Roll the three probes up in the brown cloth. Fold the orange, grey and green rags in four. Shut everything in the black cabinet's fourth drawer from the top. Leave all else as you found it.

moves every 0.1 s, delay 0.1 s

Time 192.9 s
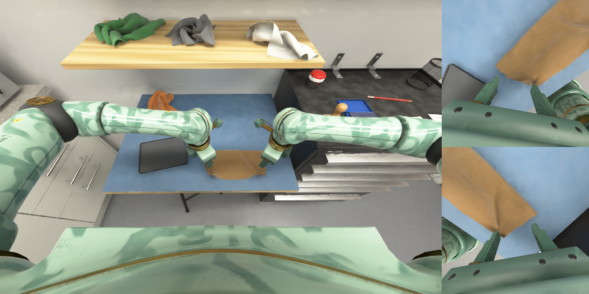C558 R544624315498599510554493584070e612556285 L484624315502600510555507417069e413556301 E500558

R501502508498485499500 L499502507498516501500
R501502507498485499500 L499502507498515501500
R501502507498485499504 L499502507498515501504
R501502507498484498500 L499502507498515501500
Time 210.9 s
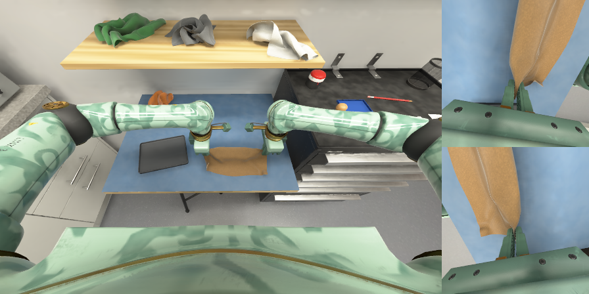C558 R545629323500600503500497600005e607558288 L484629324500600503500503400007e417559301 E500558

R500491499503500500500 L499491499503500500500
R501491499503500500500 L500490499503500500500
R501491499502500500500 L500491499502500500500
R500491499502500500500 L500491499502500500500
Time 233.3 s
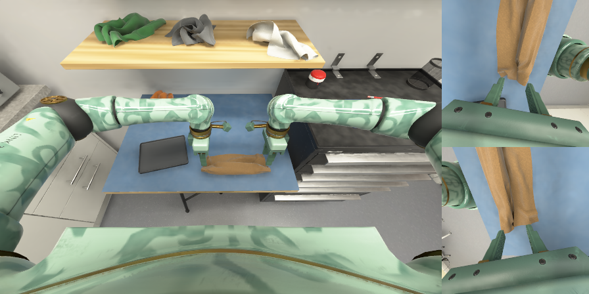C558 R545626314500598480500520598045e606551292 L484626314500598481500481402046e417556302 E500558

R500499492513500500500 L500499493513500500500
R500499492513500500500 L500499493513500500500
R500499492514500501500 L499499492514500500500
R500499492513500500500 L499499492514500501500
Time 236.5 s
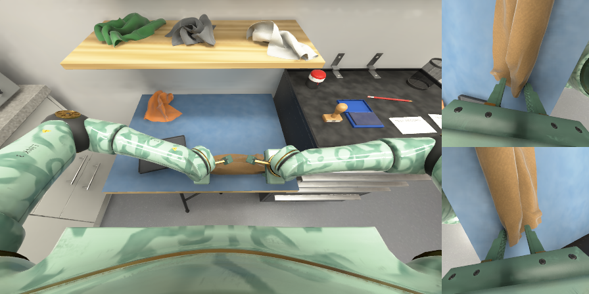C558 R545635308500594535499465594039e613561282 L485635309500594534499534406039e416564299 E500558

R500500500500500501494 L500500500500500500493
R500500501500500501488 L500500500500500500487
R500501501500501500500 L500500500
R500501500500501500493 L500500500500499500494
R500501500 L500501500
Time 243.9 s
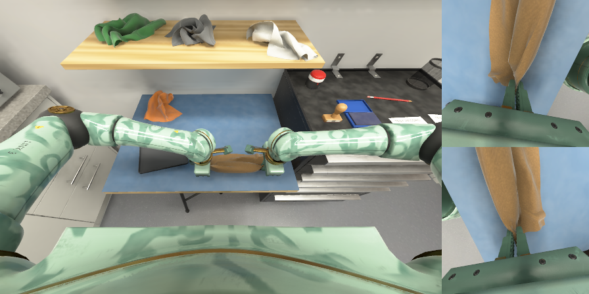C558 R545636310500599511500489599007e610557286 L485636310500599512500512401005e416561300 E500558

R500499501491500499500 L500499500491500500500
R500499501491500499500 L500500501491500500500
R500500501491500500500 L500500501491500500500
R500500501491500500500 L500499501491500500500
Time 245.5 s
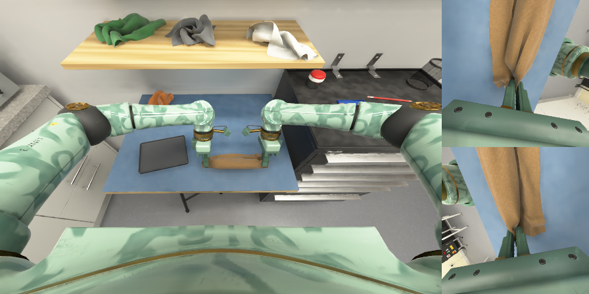C558 R544635313500591459500541591007e598555296 L485635313500591459500459409004e425561303 E500558

R500499502491500500500 L500499502491500500500
R500499502491500500500 L500499502491500500500
R500500502491500500500 L500500502491500500500
R500500503491500499500 L500500502491500500500
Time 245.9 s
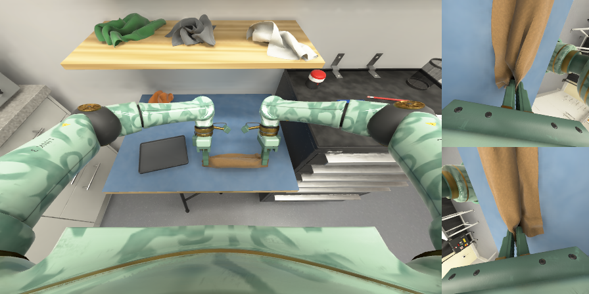C558 R545635314500585447500553585007e593557298 L485635314500585447500447415004e430562303 E500558

R500500503491500499500 L499500502491500501500
R500500503491500500500 L500500503492500500500
R500500502491500500500 L500500503492500500500
R500500502492500500500 L500500503491500500500
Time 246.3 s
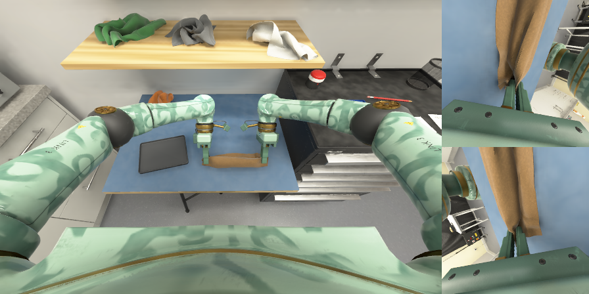C558 R545635315500577436500564577007e585559300 L485635315500577436500436423004e437564303 E500558

R500500502494500500500 L500500502493500500500
R499499502495500500500 L500500501495500500500
R499499501
hold
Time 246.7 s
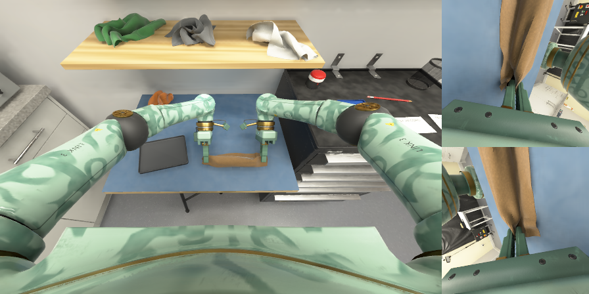C558 R544635316500571429500571571005e579561301 L485635316501571429500429429004e445566302 E500558

hold
hold
hold
R500500501 L500499501e501504498
R500500502501500500500 L500500502501501500500e503505498
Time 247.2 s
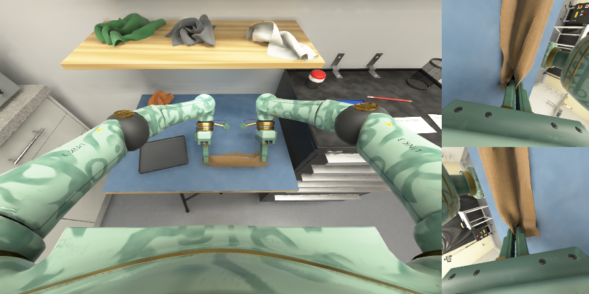C558 R544635316500571429500571571005e578561302 L485635316500571429500429429004e446566302 E500558

R500500504502500500500 L501500504e505504497
R500500505502500500500 L501500505502500501500
R500501506502500500500 L501500505503500501500
R499501506503500499500 L500500506
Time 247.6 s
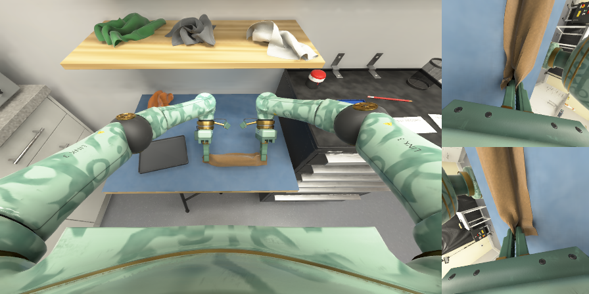C558 R544635318500572431500569572005e578561302 L485635318500572431500431428004e448567301 E500558

R499500504 L500500505502500500500
R500500503502500500500
L500499501
hold
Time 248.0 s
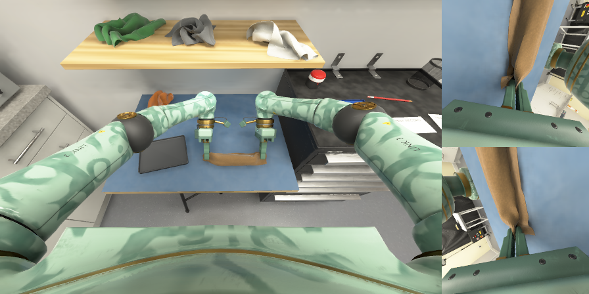C558 R544635320500574433500567574005e577561302 L485635320499574433500433426004e449567301 E500558

hold
hold
hold
R501497500500500500511 L499498499500500500512
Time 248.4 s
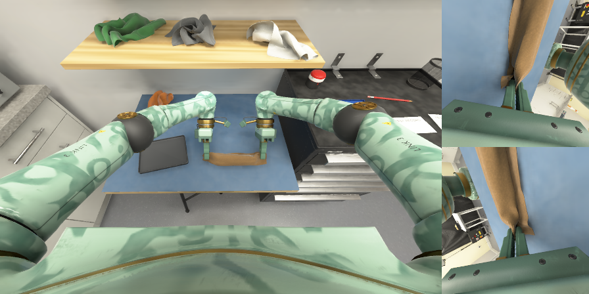C558 R544636320500574433500567574005e577561302 L485635320499574433500433426004e449567301 E500558

R502494500500500500528 L497495499501500499528
R502491501503500500500 L497492501504500499500
R501493504507500500509 L497494505508500500511
R500490507510500500500e519484500 L500491507510500500500
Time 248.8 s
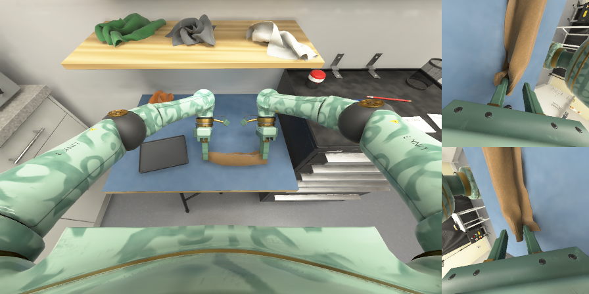C558 R545633320500576435500565576041e579559302 L485633320500577436499436423039e444566302 E500558

R500490505512500500504 L500490505512500500505
R500491502513500501500 L500490503513500500500
R499492501513500501504 L500492501513500500504
R500493501512500500500 L500494500512500500500
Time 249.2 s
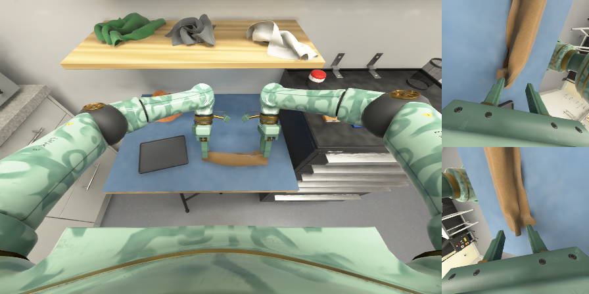C558 R545629322500587450500550587050e588553301 L484629322500587451500451413049e434562304 E500558

R500493500512500500505 L500494500512500499505
R500495499513500500500 L500494499513500499500
R500496498513500500503 L500496499513500500503
R500498498513500501500 L500498499513500500500
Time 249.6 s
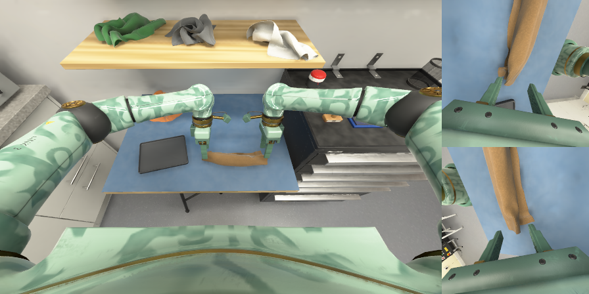C558 R545627322501595467500533595057e596549298 L484627322500595468499468405057e425560303 E500558

R500500498512500500500 L500499498512500500500
R500501498512500500500 L500500497512500500500
R500500498513500500504 L499500498513500500504
R501500497513500500500 L500501497513500500500
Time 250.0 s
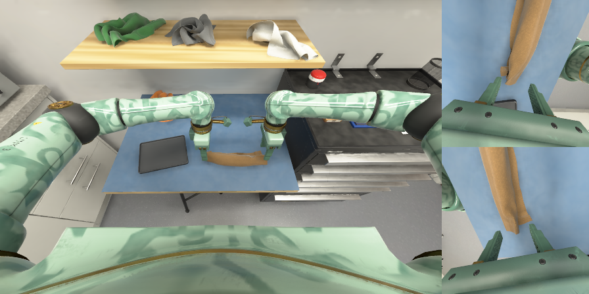C558 R545627322501599486500514599061e602548295 L484627322500599486499486401061e420559302 E500558

R500501496512500500500 L500501496512499500500
R500501496512500500500 L500501496512500500500
R500501496513500500503 L500501496513500500503
R500501496511500501500 L500501496511500500500
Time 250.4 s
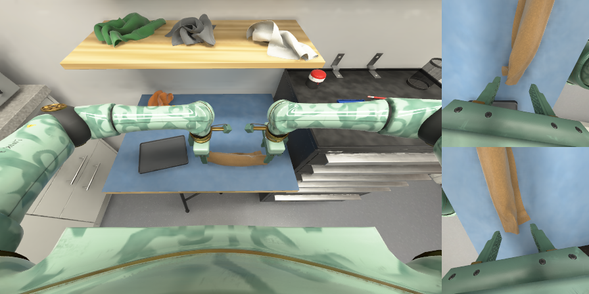C558 R545627320501600504500496600064e607548292 L484627320500600505499505400064e416560301 E500558

R500501496507500501500 L500501497507500500500
R500500498503500500500 L500500499503500500500
L499500500501500500500
L499500500
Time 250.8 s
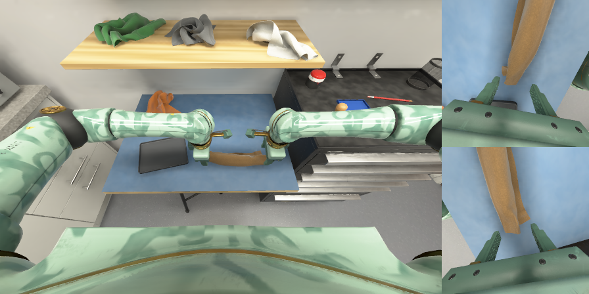C558 R545627319500599513500487599064e609550290 L484627319500599514500514401064e414561300 E500558

hold
hold
hold
R499501501499500500504 L500501502499500500500
R498503503498500500512 L501502504497500500500
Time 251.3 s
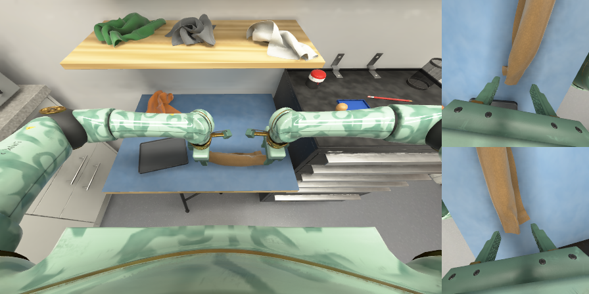C558 R545627320500599513500487599066e609550290 L484628320500599514500514401064e414561300 E500558

R496505505496500500500 L501504507495500500500
R496506505494500500508 L501505508494500500497
R496507504493500500500 L501506507493500500500
R497507503494500500500 L501507504494500500500
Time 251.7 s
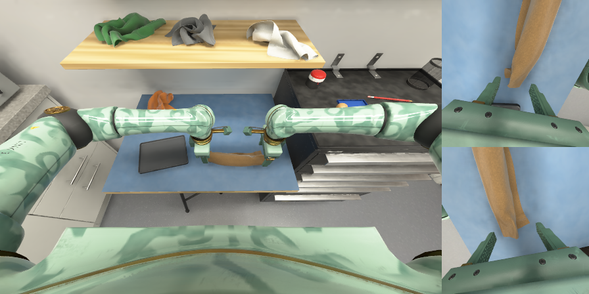C558 R543630321500600506500494600084e606550292 L485630323500600506500506400061e416561300 E500558

R499508501496500500500 L501508502495500500500
R500509500498500500500 L501509500
R500510499 L500509500
R500510499500500500503 L499510500
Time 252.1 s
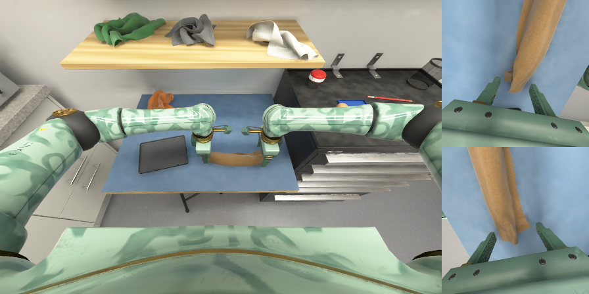C558 R543634322500600500500500600084e604552293 L485633323500600500500500400061e419563300 E500558

R500508500 L499509499
R500507500 L500507499
hold
hold
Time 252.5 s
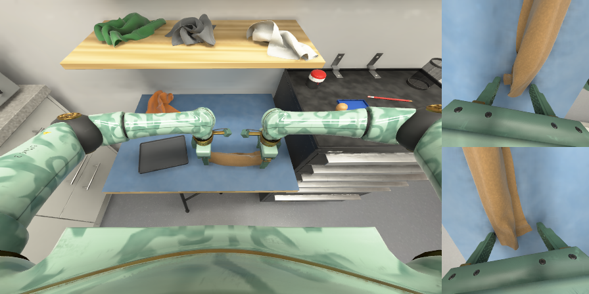C558 R543637322501600500500500600087e603554293 L485637323500600500500500400061e419565299 E500558

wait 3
L500500500
R500500500
L500501499
R499501499
hold
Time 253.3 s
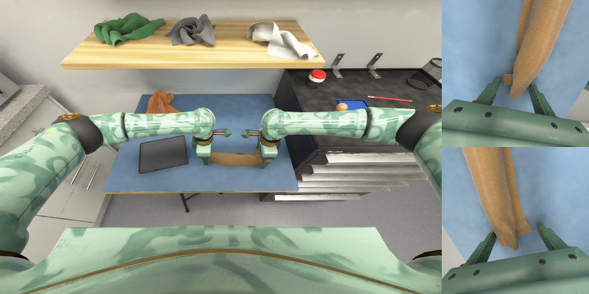C558 R543637322500600501500499600087e603555293 L485637323500600500500500400061e419566299 E500558

L500500500
R501500500
R501501500 L500501499
hold
hold
